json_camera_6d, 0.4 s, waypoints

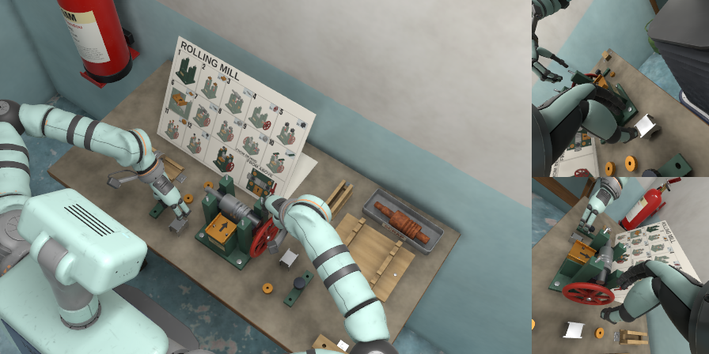R 20 101 1276, 0 50 86, -49 -75 44, 48, tips 13 9 105, 18 69 105, 4 69 106. L -226 81 1387, 1 50 86, -81 -51 31, 36, tips 13 -15 105, 18 -63 105, 3 -64 105. Base. Camera 1335, -1 -51 -86
{"right": {"position": [0.020, 0.101, 1.276], "rotation": [-0.870, 0.425, -0.250, -0.493, -0.751, 0.439], "gripper": 0.048, "thumb": [0.013, 0.009, 0.105], "index": [0.018, 0.069, 0.105], "middle": [0.004, 0.069, 0.106]}, "left": {"position": [-0.226, 0.081, 1.387], "rotation": [-0.592, 0.698, -0.401, -0.806, -0.508, 0.306], "gripper": 0.036, "thumb": [0.013, -0.015, 0.105], "index": [0.018, -0.063, 0.105], "middle": [0.003, -0.064, 0.105]}, "base": [0.000, 0.000, 0.000]}

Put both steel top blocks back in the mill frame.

{"right": {"position": [0.053, 0.150, 1.318], "rotation": [-0.630, 0.668, -0.396, -0.776, -0.542, 0.322], "gripper": 0.048, "thumb": [0.013, 0.009, 0.105], "index": [0.018, 0.069, 0.105], "middle": [0.004, 0.069, 0.106]}, "left": {"position": [-0.222, 0.096, 1.404], "rotation": [-0.592, 0.699, -0.400, -0.806, -0.507, 0.307], "gripper": 0.036, "thumb": [0.013, -0.015, 0.105], "index": [0.018, -0.064, 0.105], "middle": [0.003, -0.064, 0.105]}, "base": [0.000, 0.000, 0.000]}
